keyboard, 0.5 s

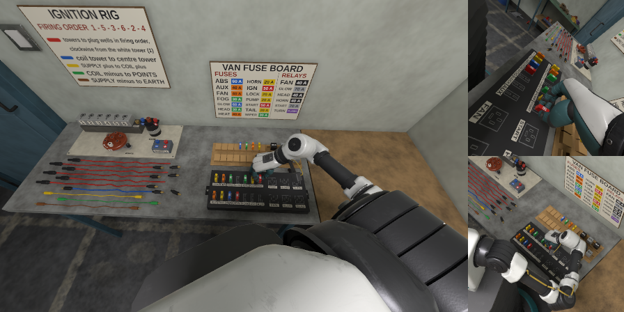R 103 658 352, -2 100 -1, -100 -2 5, 7, tips 15 35 125, 24 56 126, 7 56 125, -10 42 56, -22 42 51. Base. Head -25 55. Camera 720, 0 82 57, 100 0 0

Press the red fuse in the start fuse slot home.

> d4 r18 s1 z8 thumb 0 -2 0 index 0 4 0 middle 0 5 0 ring 0 -1 2 little 0 -1 2
